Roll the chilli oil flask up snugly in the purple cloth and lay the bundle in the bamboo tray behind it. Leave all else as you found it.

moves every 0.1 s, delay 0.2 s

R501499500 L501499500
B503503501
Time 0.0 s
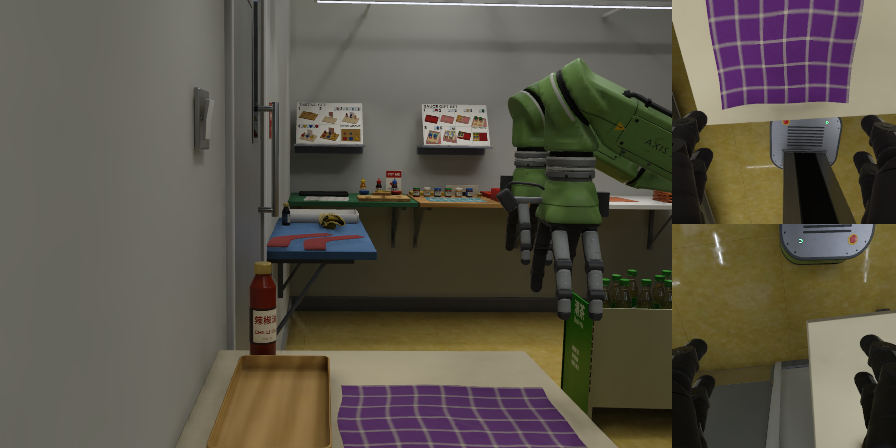C507 R587554560500600500493500400126t518426647i518574647m482574647r482426647e659519551 L574554471500600500507500600126t518574647i518426647m482426647r482574647e644517455

B511510503
R500500499 B522520506
B533529508
B541536511
B545540512
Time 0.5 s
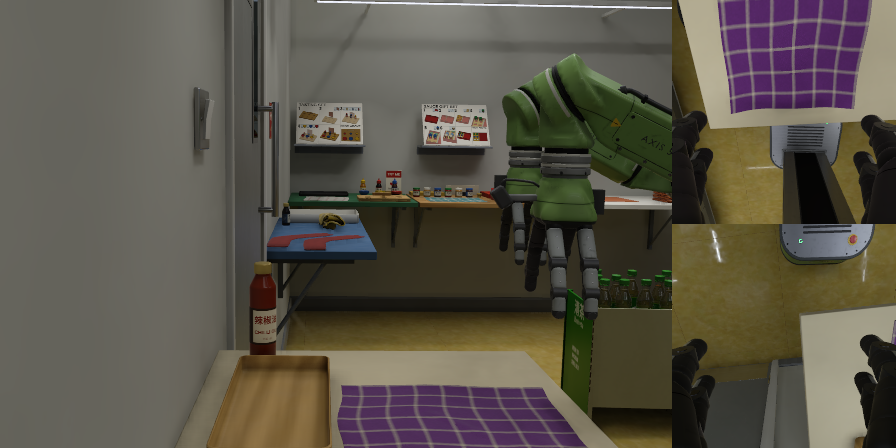C507 R582553555499600499494499400126t518426647i518574647m482574647r482426647e653519548 L569553465499600499506501600126t518574647i518426647m482426647r482574647e640517451

B546541512
B543539511
L504498502 B538534511
B530527509
B521518506
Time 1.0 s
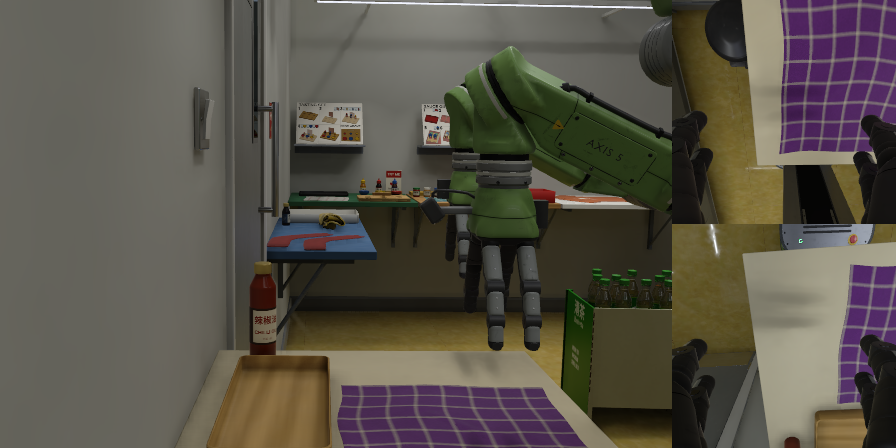C507 R552554530500600500498500400126t518426647i518574647m482574647r482426647e627519527 L544554439501600500502500600126t518574647i518426647m482426647r482574647e618517431

B510509502
hold
hold
hold
hold
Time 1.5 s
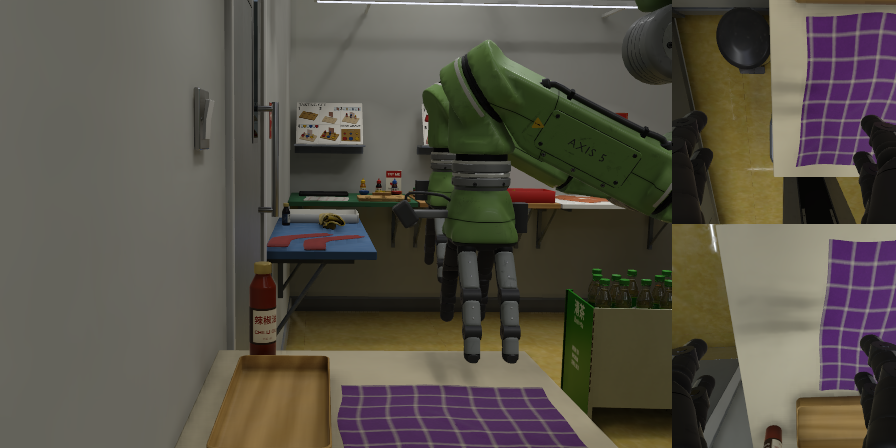C507 R545554522500600500500500400126t518426647i518574647m482574647r482426647e617518518 L537554432500600500500500600126t518574647i518426647m482426647r482574647e610517421

hold
hold
hold
hold
hold
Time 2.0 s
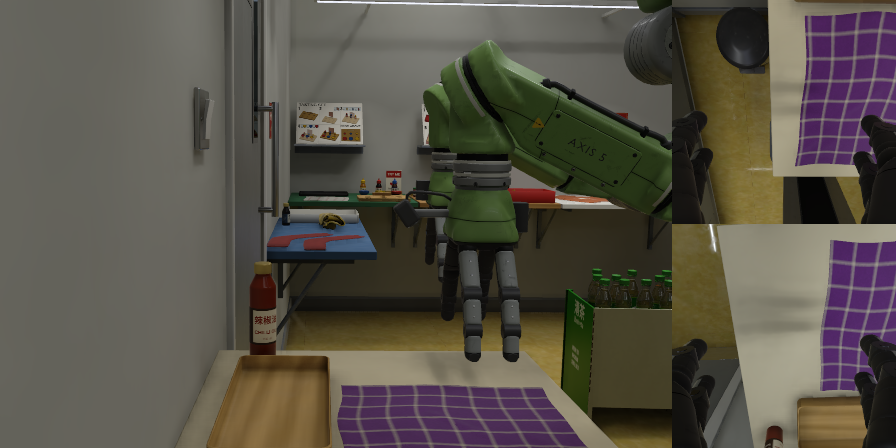C507 R545554522500600500500500400126t518426647i518574647m482574647r482426647e617519519 L537554432500600500500500600126t518574647i518426647m482426647r482574647e609517422

R497501501502493504500t500504500i500496500m500496500r500504500 L505501502500496500500t500495500i500505500m500505500r500495500
R490504500504485507500t500510500i500490500m500490500r500510500 L507505504500491500500t500490500i500510500m500510500r500490500
R485506499506477510500t500512500i500489500m500489500r500511500 L510508505500487500500t500489500i500512500m500512500r500488500
R482508499508472513500t500510500i500489500m500489500r500511500 L512509506500484500500t500490500i500511500m500511500r500489500
R481508500510469514500t500507500i500489500m500489500r500511500 L513509507500483500500t500493500i500511500m500511500r500489500
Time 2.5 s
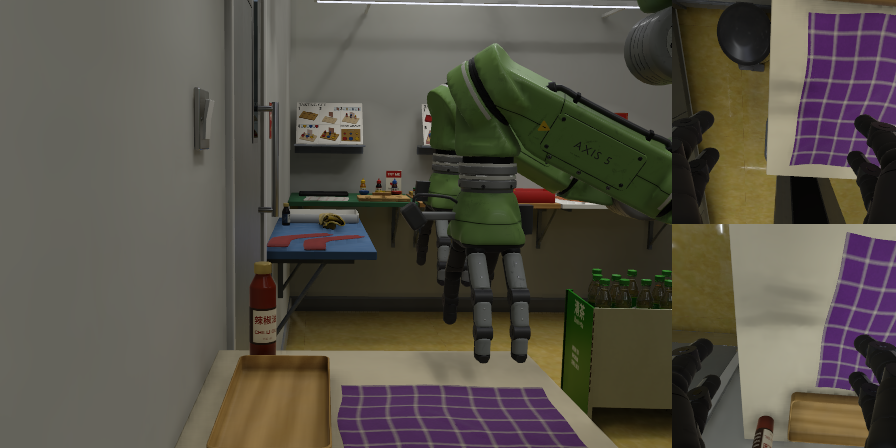C507 R542555523493600503514504401116t518434647i518566647m482566647r482434647e617522518 L539555433500600500492500600116t518566647i518434647m482434647r482566647e610518422

R481508500512469514500t500505500i500489500m500489500r500511500 L514509507500483500500t500495500i500511500m500511500r500489500
R481508500514470513500t500505500i500490500m500490500r500510500 L515509507500482500500t500495500i500511500m500511500r500489500
R481508500516471512500t500506500i500496500m500496500r500504500 L515510506500482500500t500494500i500511500m500511500r500489500e514505499
R480508500518471512500t500507500i500497500m500497500r500503500e515509500 L514510506500482500500t500492500i500511500m500511500r500489500e513503498
R480509500519472511500t500499500i500494500m500494500r500506500e511502501 L514510506500482500500t500492500i500512500m500512500r500488500e512505498
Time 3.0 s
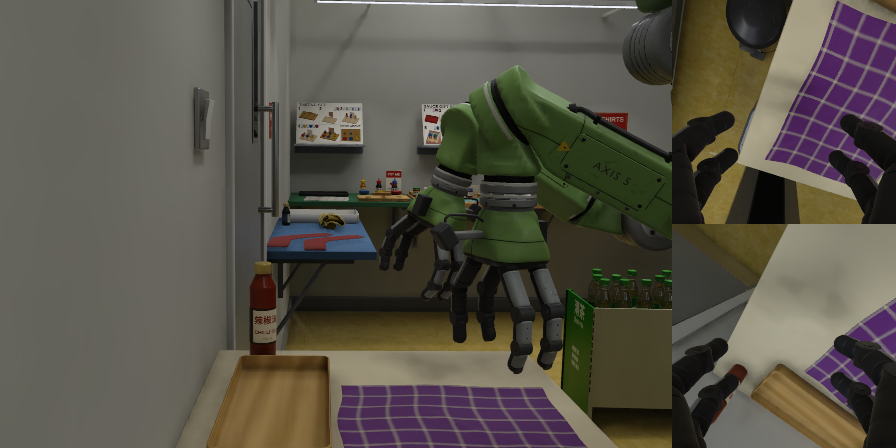C507 R530559523466593513560532427089t518445647i518550647m482550647r482450647e621533518 L546560436500600500461500592088t518555647i518451647m482451647r482549647e616524421

R481509500521473511500t500509500i500479498m500479498r500521498e509500501 L514510505500482500500t500491500i500505500m500505500r500495500e512506498
R481509501522473511500t500502500i500500499m500500499r500500499 L514510505500482500500t500491500i500505500m500505500r500495500
R481510501524474510500t500502500i500506500m500506500r500494500e512504501 L514510505500482500500t500491500e512505497
R481509501525476510500t500499499e508500501 L514509505500482500500t500499499i500505499m500505499r500495499e513503497
R481510500527478509500e508498501 L514509505501483500500t500490498i500517496m500517496r500483496e513504496
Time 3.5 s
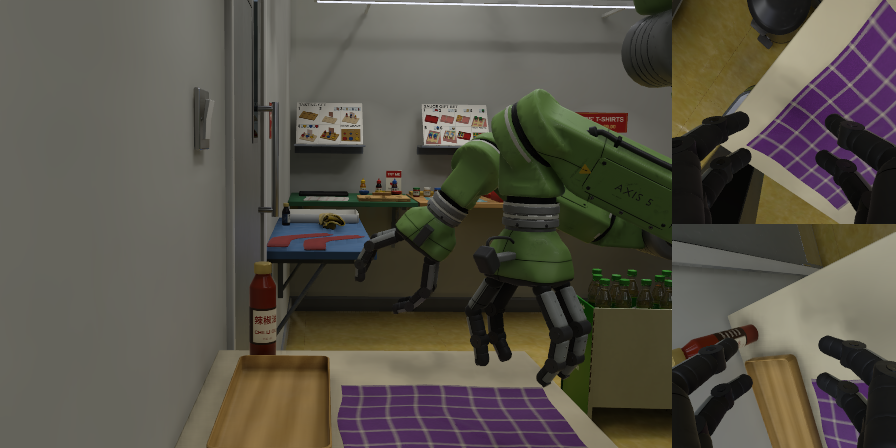C507 R518563524441578522576562481072t518453647i518541646m482541646r482459646e628537518 L553566439500600500433500574062t518541647i518463647m482463647r482537647e623527420

R481511500528479509500 L514510504501483500500t500499500i500501500m500501500r500499500
R480510500529480508500 L514510503500482500500t500498501i500495501m500495501r500505501
R480510501530482507500 L515510504500482500500t500501501
R480510501531484507500 L514510503500482500500
R480510501532485507500 L514510503500482499500
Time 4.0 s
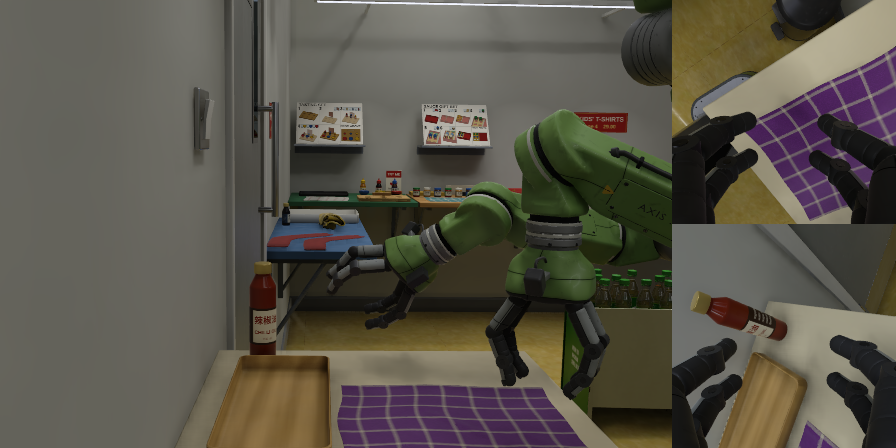C507 R507568524422555529562566542079t518452646i518547647m482547647r482452647e631538519 L560571441499600500413500548053t518536647i518467646m482467646r482533646e630531418

R479510501533487507500 L514510503500482499500
R479510501534489506500 L514510503500482500500
R480510501534491506500 L513509502500483500500
R481510501533493505500 L513508502500484500500
R484508500527495504500 L511507501500487500500
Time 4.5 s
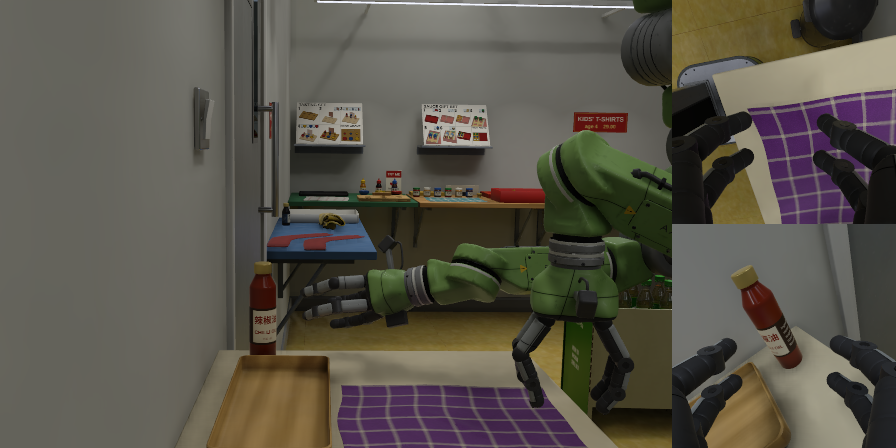C507 R495572525410527533541531586079t518452646i518547647m482547647r482452647e627543518 L568576443500600500402500517055t518536647i518465647m482465647r482535647e635536415

R489505500519496503500 L508505501500491500500
R495502500510498502500 L504503500500495500500
L502501500
hold
R502499500500500500500
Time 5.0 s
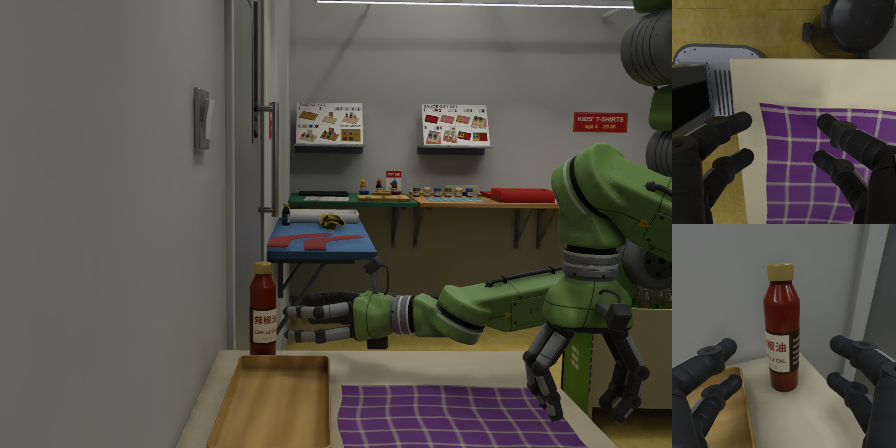C507 R488575525406510534534500594079t518452646i518547647m482547647r482452647e620548517 L571579443499600500400499499055t518536647i518465647m482465647r482535647e639539413

hold
hold
hold
R502499500 L502499500
hold
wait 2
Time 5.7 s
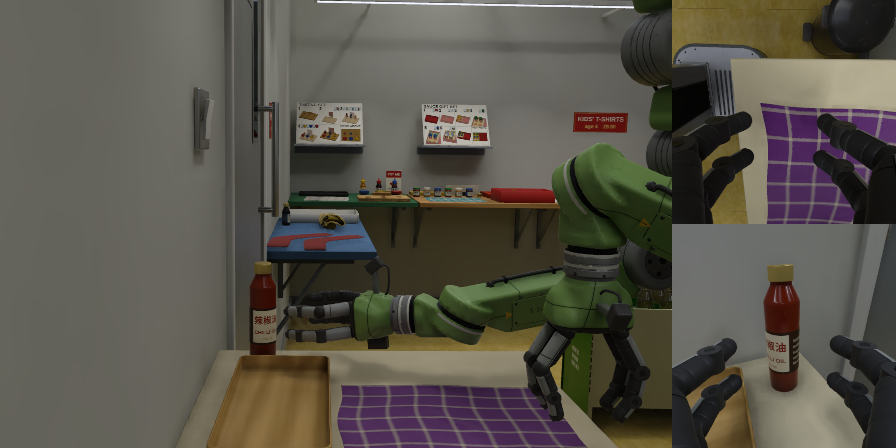C507 R489575525406510534534500594079t518452646i518547647m482547647r482452647e620548517 L571579443500600500400500500055t518536647i518465647m482465647r482535647e639538413

R493500503t500506501i500495500m500495500r500505500
R485501506
R479502507t500505500i500495500m500495500r500505500
R478503507t500504500i500495500m500495500r500505500
R478502507t500502500
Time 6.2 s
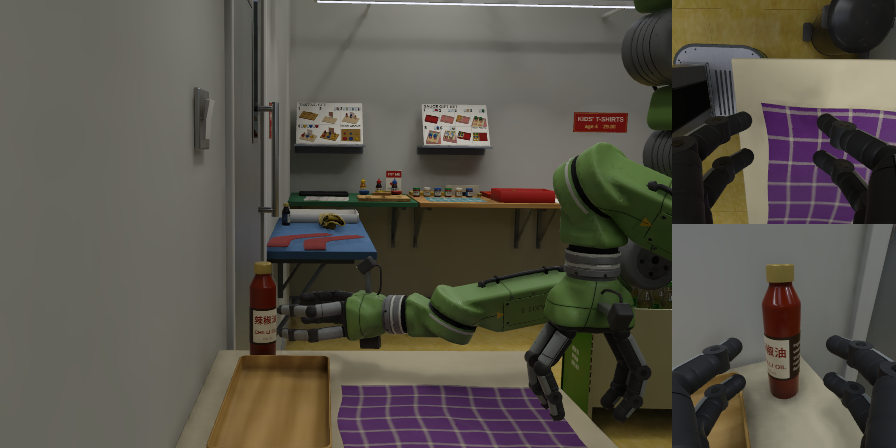C507 R484575526406510534534500594070t518458647i518544647m482544647r482456647e617548516 L572579443500600500400500500055t518536647i518465647m482465647r482535647e639538413

R479502508t500511499i500483498m500483498r500517498
R482501507t500502500i500497500m500497500r500503500 L501500500
R485501505t500499500i500502500m500502500r500498500
R492501503
hold
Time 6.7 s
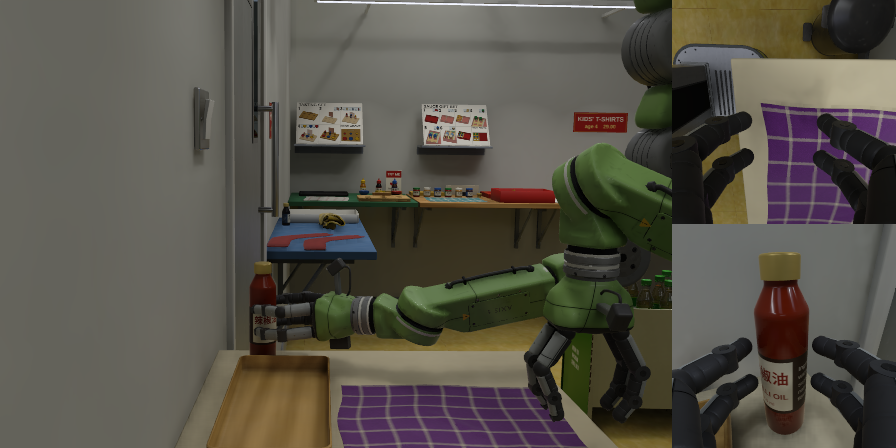C507 R473577530406510534534500594053t518464647i518534646m482534646r482466646e606547516 L571579443500600500400500500055t518536647i518465647m482465647r482535647e639538413

R501500500
hold
Rt500503500i500497500m500497500r500503500
Rt500505500i500495500m500495500r500505500
Rt500505500
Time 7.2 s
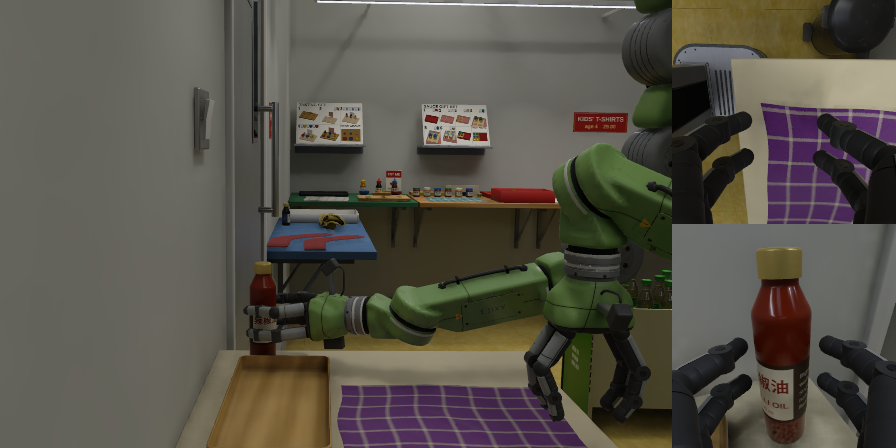C507 R471577530406510534534500594060t518462647i518538646m482538646r482462646e603546516 L572579443500600500400500500055t518536647i518465647m482465647r482535647e639538413

Rt500505500i500495500m500495500r500505500
Rt500505500i500495500m500495500r500505500
Rt500505500i500495500m500495500r500505500
Rt500505500i500495500m500495500r500505500
Rt500505500i500495500m500495500r500505500
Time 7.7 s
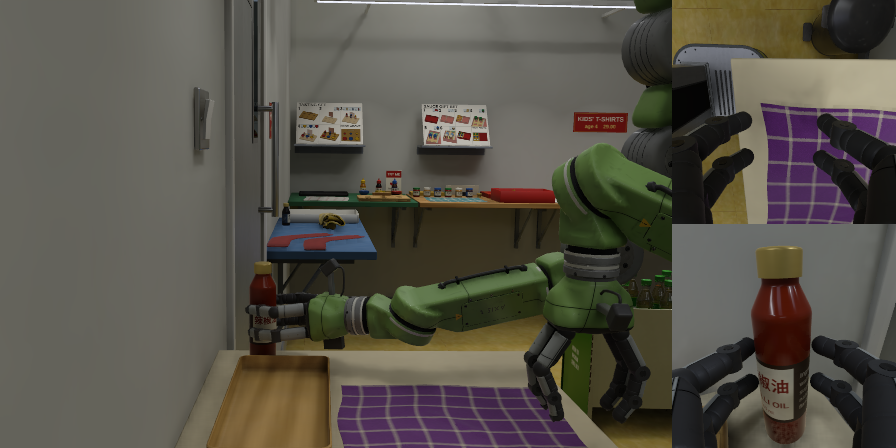C507 R471577530406510534534500594045t518470647i518531647m482531647r482469647e603546516 L571579443500600500400500500055t518536647i518465647m482465647r482535647e639538413

Rt500500499i500495500m500495500r500505500
Rt500503499i500496499m500496499r500504499
Rt500508498i500490497m500490497r500510497
Rt500513497i500484495m500484495r500516495
Rt500513496i500484495m500483495r500517495
hold
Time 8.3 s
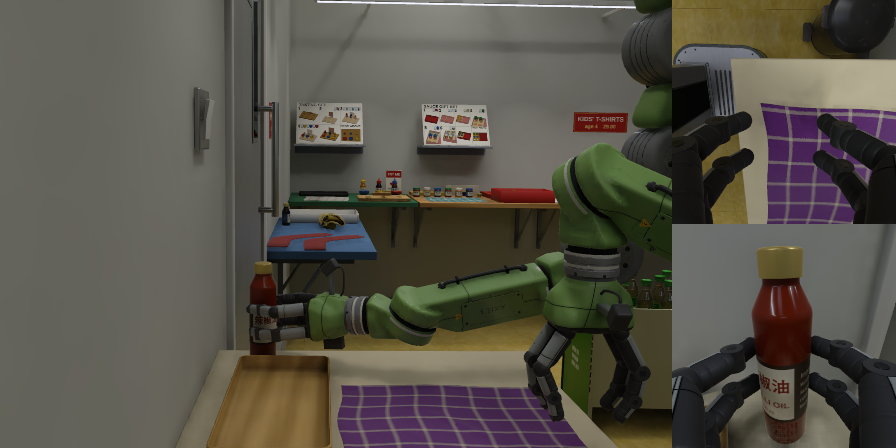C507 R471577530406510534534500594038t518473647i518527646m482528647r482472647e603546516 L571579443500600500400500500055t518536647i518465647m482465647r482535647e639538413

hold
R501488500
R501475500t500511497
R501462499
R503460499
R507465496498502499500
